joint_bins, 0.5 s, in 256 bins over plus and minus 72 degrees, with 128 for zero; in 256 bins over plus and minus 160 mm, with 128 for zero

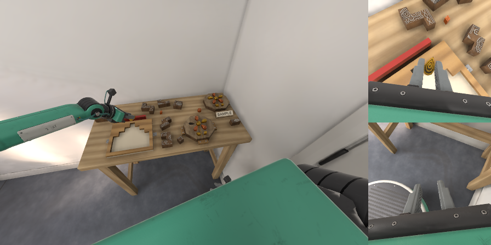R joints -48 -1 12 122 -140 45 -54, 257 -263 627, 59 26 -76, 43 -90 2, 30. L joints 87 35 -104 92 -96 34 3, 692 62 905, 37 -54 -76, -83 -56 0, 20. Torso joints 625. Base. Head -21 49. Camera 126 -28 1414, 62 -24 -75, -36 -93 0

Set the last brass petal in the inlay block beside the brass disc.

128 128 128 128 128 128 128 69 123 108 135 120 146 135 97 34 129 128 128 128 128 128
